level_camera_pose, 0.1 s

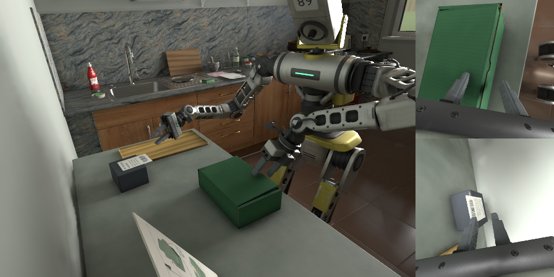R -232 419 925, -54 21 -81, -19 -97 -13, 26. L 158 461 703, -49 86 16, 81 38 44, 58. Base. Camera 549, -2 42 91, 100 6 0
R442605481446521419481403487026 L539615426451586516581538544058 B500500500

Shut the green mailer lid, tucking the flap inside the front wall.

L540618426453587518582535545058
